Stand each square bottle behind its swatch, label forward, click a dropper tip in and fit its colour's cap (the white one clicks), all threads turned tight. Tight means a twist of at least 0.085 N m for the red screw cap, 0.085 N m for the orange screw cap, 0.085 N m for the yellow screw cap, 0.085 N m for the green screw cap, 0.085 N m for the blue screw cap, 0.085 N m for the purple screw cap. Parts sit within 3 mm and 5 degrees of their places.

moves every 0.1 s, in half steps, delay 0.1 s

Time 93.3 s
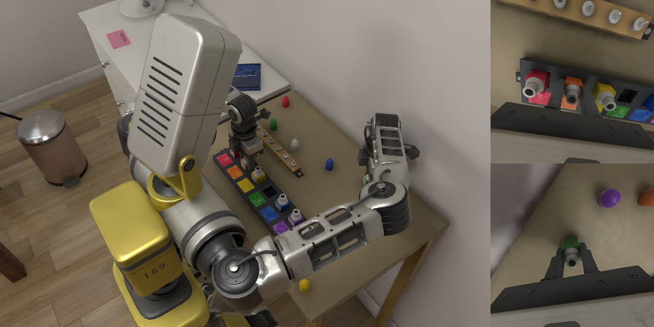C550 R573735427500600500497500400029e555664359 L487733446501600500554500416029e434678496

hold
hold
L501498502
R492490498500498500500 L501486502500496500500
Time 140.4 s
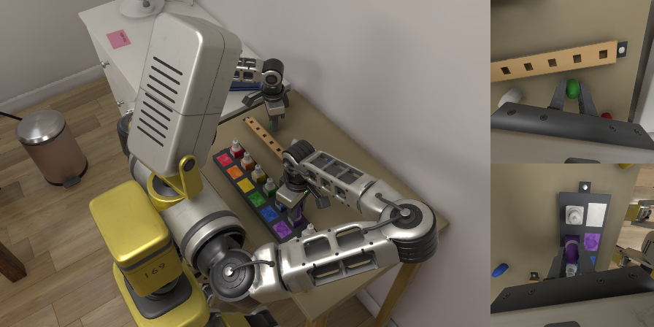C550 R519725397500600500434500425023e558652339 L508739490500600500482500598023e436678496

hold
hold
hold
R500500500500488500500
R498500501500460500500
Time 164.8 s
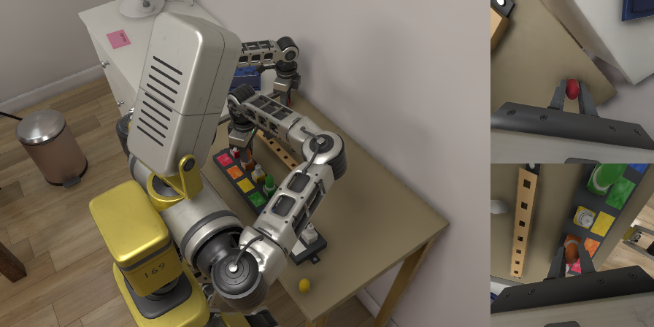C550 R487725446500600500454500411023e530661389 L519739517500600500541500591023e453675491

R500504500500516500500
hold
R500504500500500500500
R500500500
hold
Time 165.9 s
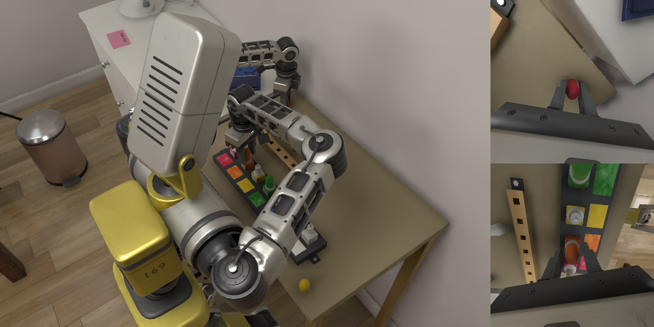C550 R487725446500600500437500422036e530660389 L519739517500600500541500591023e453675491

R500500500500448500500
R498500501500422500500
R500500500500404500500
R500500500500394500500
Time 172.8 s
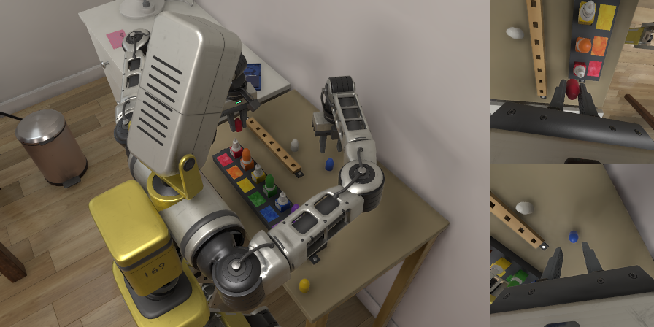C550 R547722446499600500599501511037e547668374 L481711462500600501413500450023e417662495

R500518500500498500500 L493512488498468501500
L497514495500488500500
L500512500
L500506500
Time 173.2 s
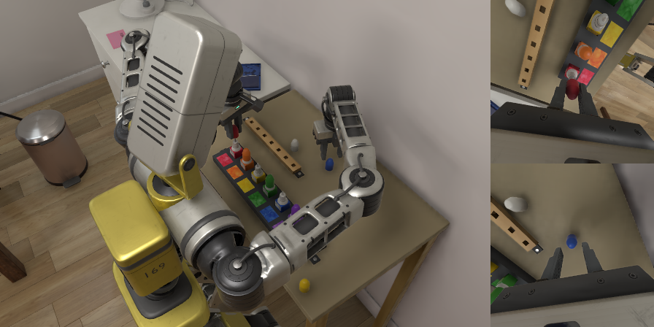C550 R548727446500600500599500516037e547671374 L479714459500600500431500428023e417662495

hold
L500502500
hold
hold
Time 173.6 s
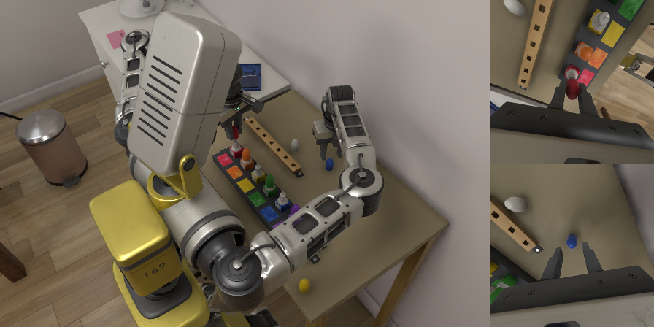C550 R548727446500600500599500515037e547671374 L479714459500600500431500428023e417662495

R500502500 L500502500
R500510500 L501510502
R498522501 L501522502
R498544501 L500530500
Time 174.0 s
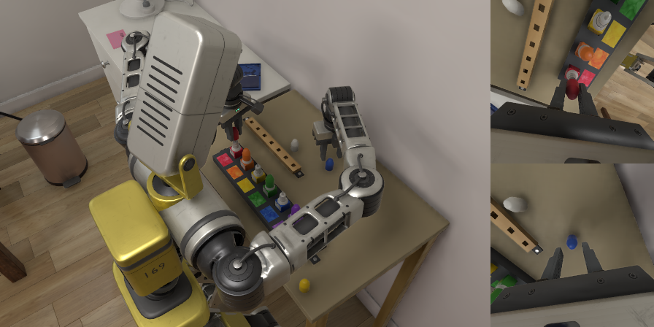C550 R548729446499600500599500515037e547671374 L479716459500600500430500428023e417663495

R500560500 L500530500
R500550500 L502526499
R500526500502500499463 L500520500
L500516500
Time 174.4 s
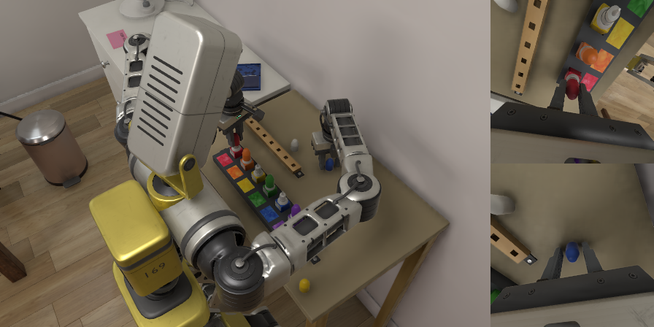C550 R547739446499600500599501515031e547676374 L479722459500600500430500428023e417665496

L500520500500504500500
L500520500500530500500
L500520500497562499500
L498520501498590501500
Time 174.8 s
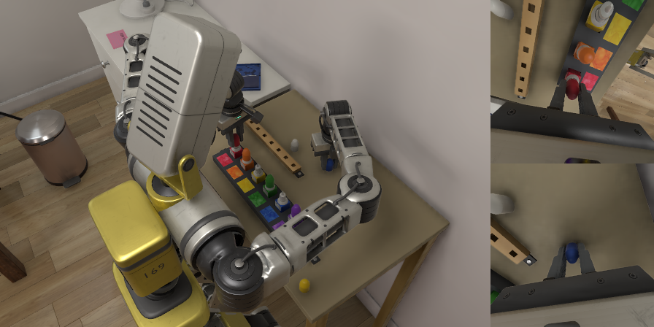C550 R547739446500600501599500515023e547677374 L479722459500600500421500439023e417665496

L498520501500608500500e500506500
L499520503500616500500e500502500
L501508502499616498500e499500498
L499506503500616500500
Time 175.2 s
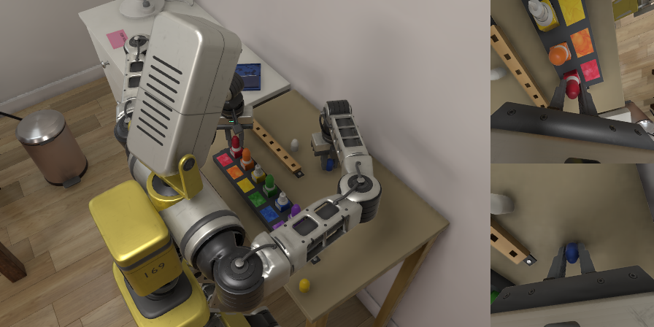C550 R547739446500600501599500515023e547677374 L479724459500600500401500513023e417666496

L499506503501616502500
L501506502501616502500
L501506502500616500500
L501506502500616500500e498496501
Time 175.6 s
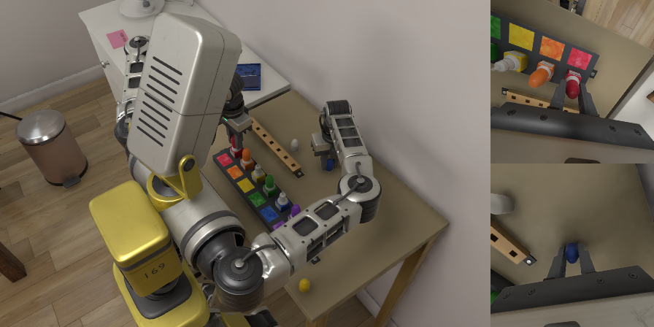C550 R547739446500600501599500515023e547677374 L479724459500600500445500583023e417667496

L501506502502616499500
L501506502502616499500
L501506502500616500500
L500506500500616500500
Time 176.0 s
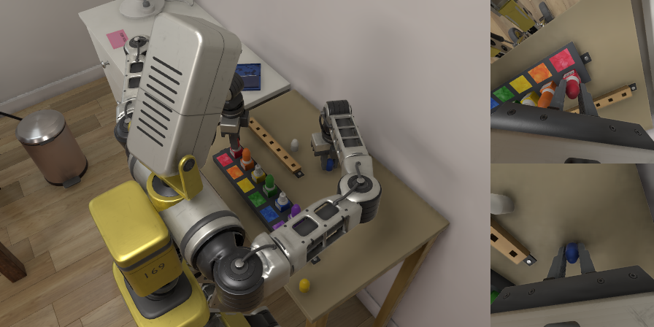C550 R547739446500600501599500515023e547677374 L479724459500600500527500596023e417667496

L502506499500616500500e503500501
L502506499499616498500
L500508500499616498500
L500508500500616500500
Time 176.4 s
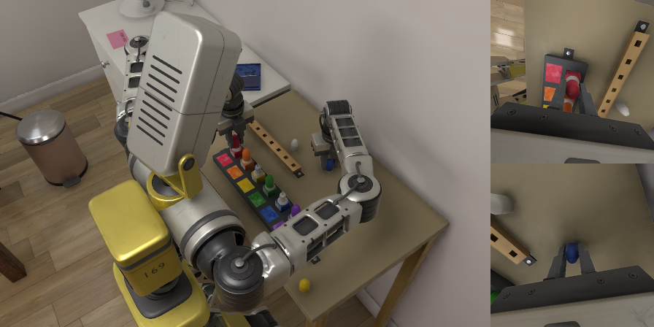C550 R547739446500600501599500515023e547677374 L479724459500600500590500543023e417667496

L500508500498616501500e500502500
L500508500498616501500e502500499
L499508498498616501500e500500500
L499508498500616500500e500502500
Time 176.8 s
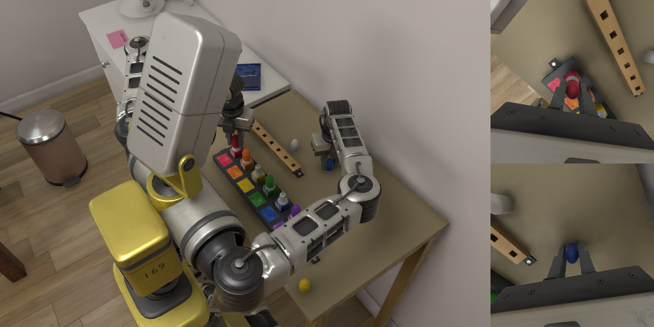C550 R547739446500600501599500515023e547677374 L479724459500600500592500460023e417668496

L499508498498616501500e498504501
L497508499498616501500e496504500
L497508499498614501500
L497508499498600501500
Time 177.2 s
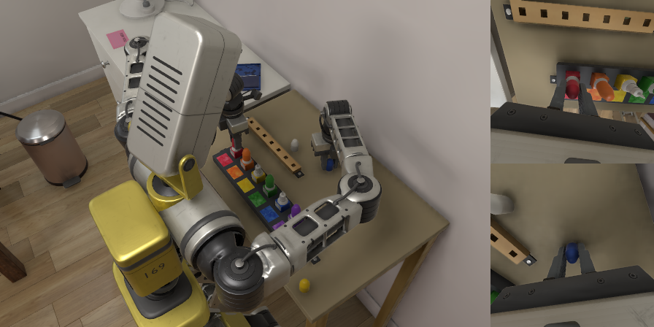C550 R547739446500600501599500515023e547677374 L479724459501600501530500405023e417668496

L497508499499580503500
L497508499499546503500
L498508501499518503500
hold
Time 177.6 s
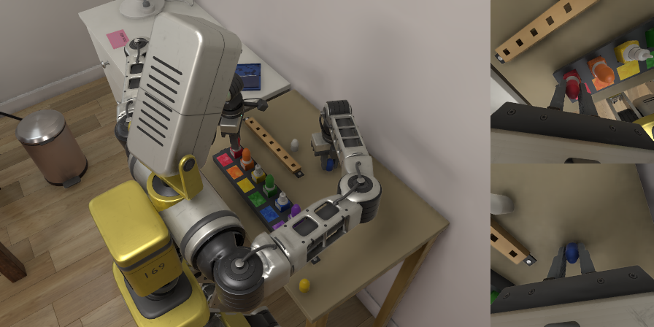C550 R547739446500600501599500515023e547677374 L479724459501600500483501401023e417668496

hold
L501500502500500500500
hold
hold
hold
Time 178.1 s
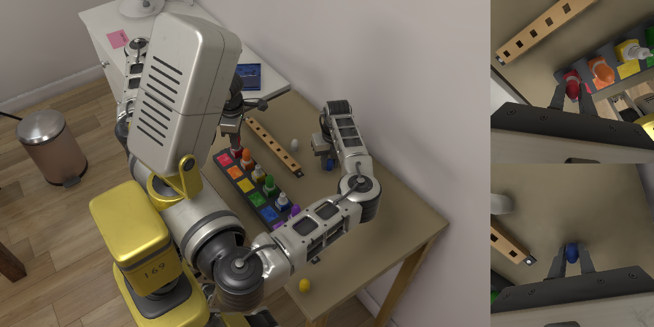C550 R547739446500600501599500515023e547677374 L479724459501600500482500402023e417669496

L500502500500500500513
hold
L500500500
hold
L500500500500498500500
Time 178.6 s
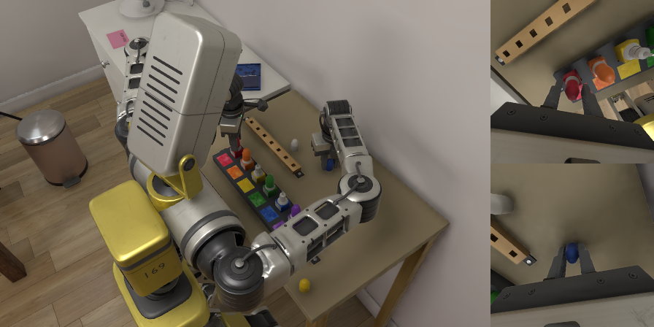C550 R547739446500600501599500515023e547677374 L479724459501600500482500402036e417669496

L500500500499476503500
L497500499499446503500
L497498499498418501500
L500500500500402500500
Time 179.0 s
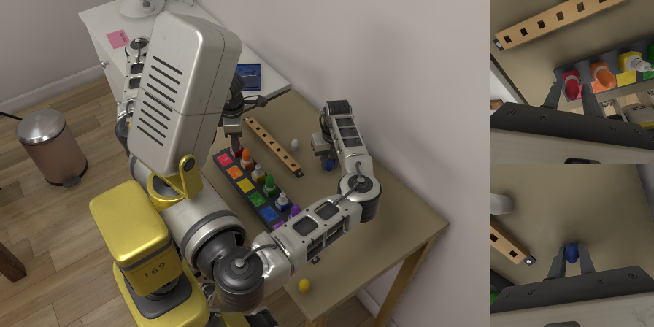C550 R547739446500600501599500515023e547677374 L479724459500600500509500400036e417669496

L500500500500394500500e503496498
L500500500500390500500
L500500500500390500500
L500502500500390500500
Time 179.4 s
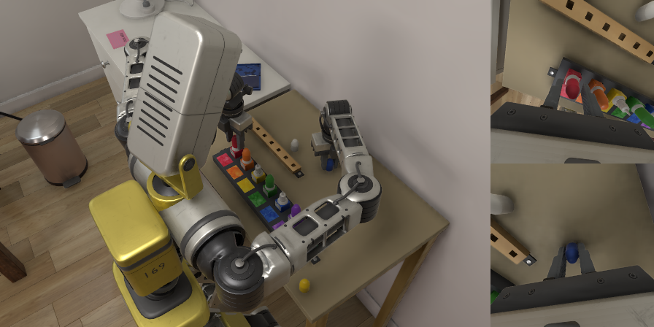C550 R547739446500600501599500515023e547677374 L479724459500600500577500436036e417668496

L500500500500390500500e503496498
L500500500500390500500
L502500499500392500500
L501502502500390500500e502494499
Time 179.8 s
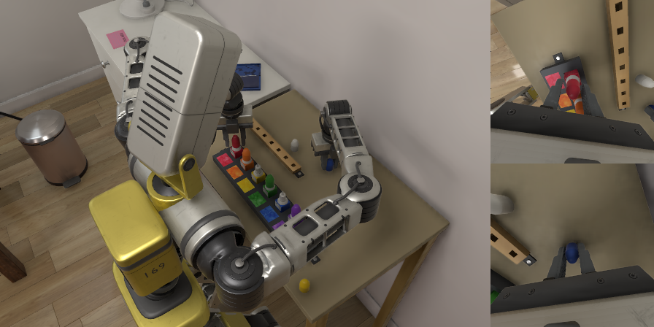C550 R547739446500600501599500515023e547677374 L479724459500600500599500512036e417668496

L501500502499390503500
L500500500498390501500
L500500500500390500500
L500500500500390500500
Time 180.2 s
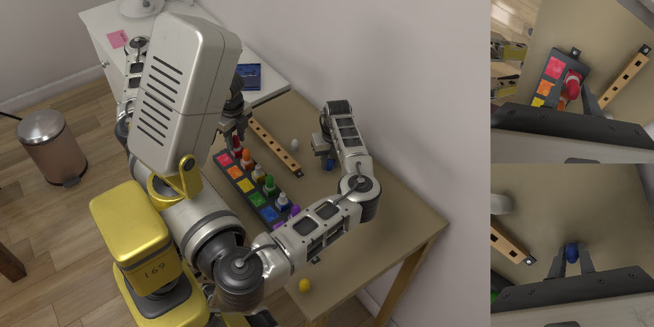C550 R547739446500600501599500515023e547677374 L479724459500600500559500581036e417668496

L500500500500392500500e503496498
L500500500500392500500
L500500500500390500500
L500502500500390500500
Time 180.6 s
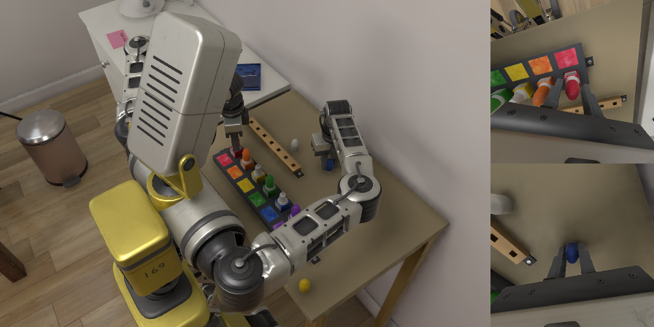C550 R547739446500600501599500515023e547677374 L479724459500600500482500598036e417667496

L501502502500390500500e503494498
L500500500500392500500
L502498499500404500500
L500500500500420500464
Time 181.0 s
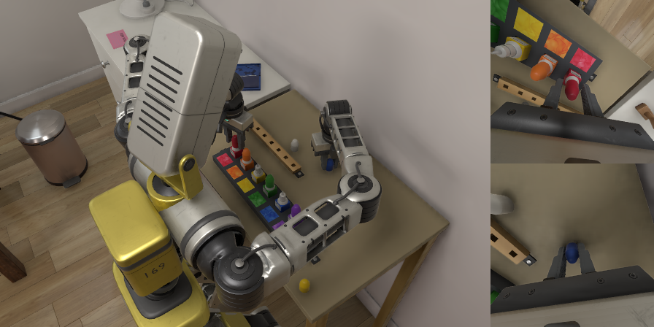C550 R547739446500600501599500515023e547677374 L479724459500600500417500556036e417667496

L501500502500450500500
L500500500500480500500
hold
hold
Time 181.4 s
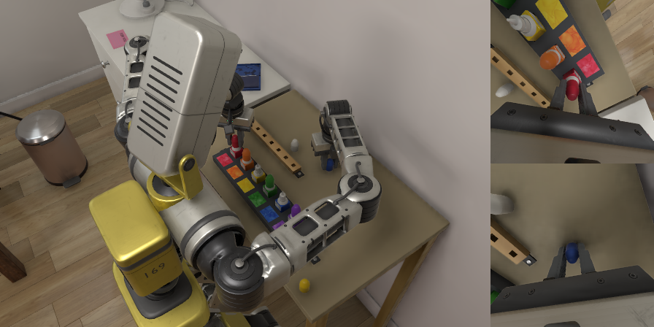C550 R547739446500600501599500515023e547677374 L479724459500600500404500528023e417667496

hold
L500500500500530500500
L501502502500562500500
L501502502500586500500e502498499
L501502502500600500500
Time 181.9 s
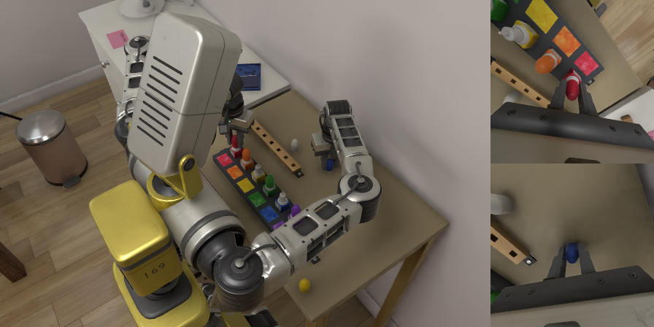C550 R547739446500600501599500515023e547677374 L479724459500600500413500548023e417667496

L500502500500608500500
L500502500500610500500
L500502500500610500500e502498499
L500502500498610501500
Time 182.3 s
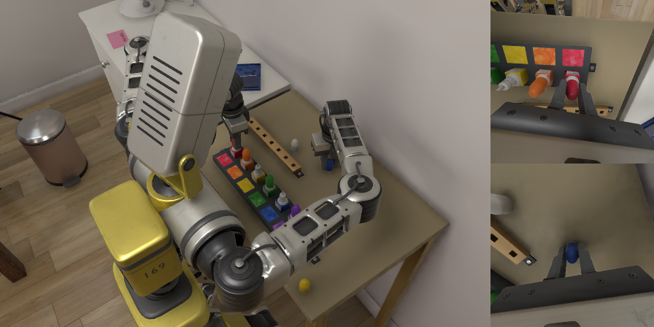C550 R547739446500600501599500515023e547677374 L479724459500600500471500596023e417668496

L500502500498610501500
L500502500500610500500
L500502500500610500500e502496499
L500502500500610500500
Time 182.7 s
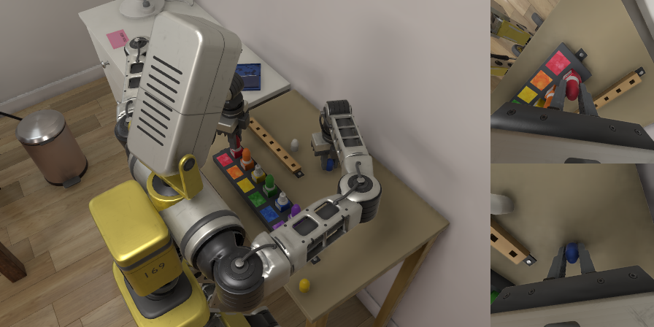C550 R547739446500600501599500515023e547677374 L479724459500600500550500586023e417668496

L500502500500608500500
L500502500500608500500
L500502500501610502500
L500502500501610502500
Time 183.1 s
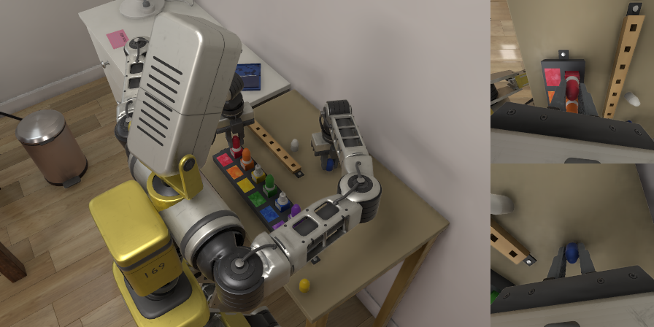C550 R547739446500600501599500515023e547677374 L479724459501600500597499523023e417668496

L498502501500610500500e497498499
L498502501500610500500
L498502501500610500500
L500502500501610502500
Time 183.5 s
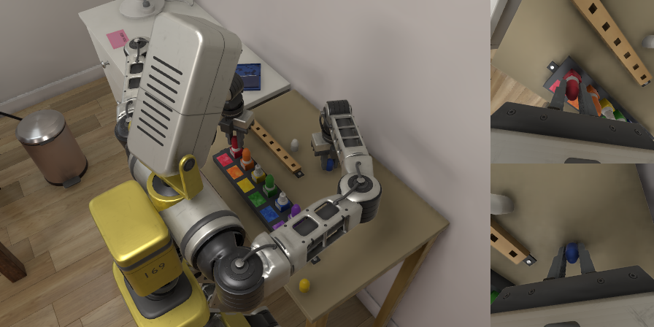C550 R547739446500600501599500515023e547677374 L479724459501600500584499445023e417668496

L500502500501610502500e501496502
L500502500500606500500
L498502501500594500500
L498502501500576500500
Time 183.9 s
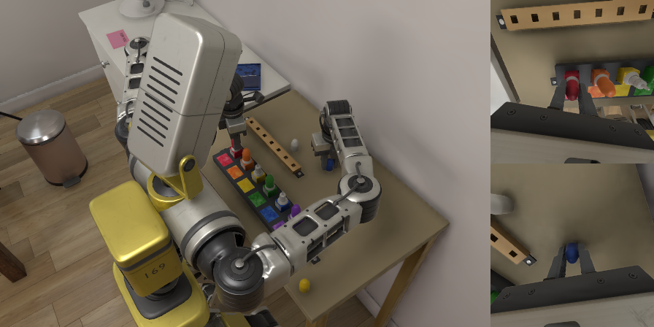C550 R547739446500600501599500515023e547677374 L479724459500600500518500402023e417668496

L500502500500544500500
hold
hold
hold
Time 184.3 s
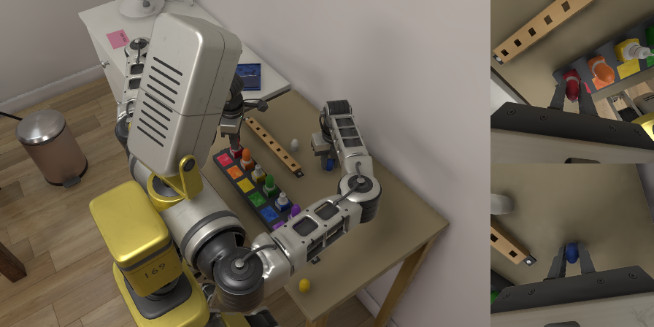C550 R547739446500600501599500515023e547677374 L479724459500600500482500402023e417669496

L501502502500500500513
hold
hold
L500500500
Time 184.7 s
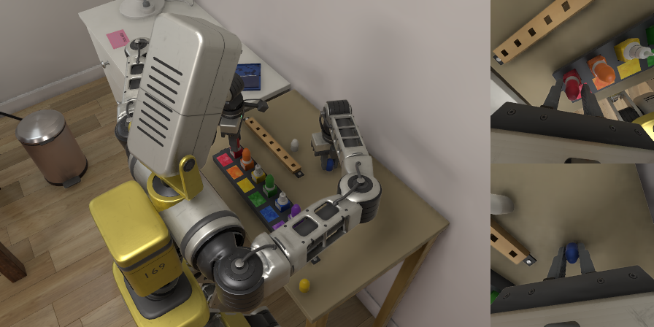C550 R547739446500600501599500515023e547677374 L479725459500600500482500402036e417669496

L500498500500482500500
L500498500500454500500
L500498500500424500500
L500500500500402500500e502496499
